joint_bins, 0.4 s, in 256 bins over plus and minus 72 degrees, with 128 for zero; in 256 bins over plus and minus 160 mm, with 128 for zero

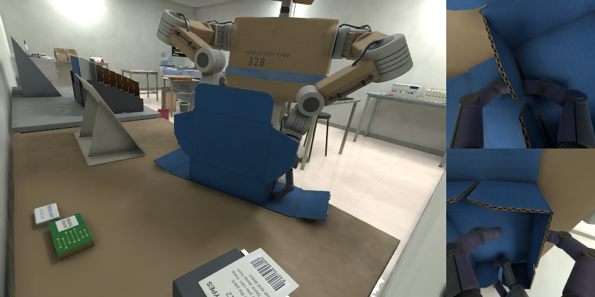R joints 92 10 -116 91 -49 2 -2, 382 -56 46, 2 26 -97, -99 12 1, 48, tips 0 -32 130, 0 32 131. L joints 84 13 -125 93 -37 -42 -136, 477 119 4, 58 -11 -81, -42 -89 -18, 1, tips 0 9 128, 0 -8 130. Torso joints 521. Base. Camera 1021 177 352, -87 -33 -38, -38 92 8

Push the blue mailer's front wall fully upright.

128 128 128 127 128 129 127 91 128 128 128 128 128 128 128 127 128 127 125 128 129 0 128 128 128 128 128 128 128 128 128 128
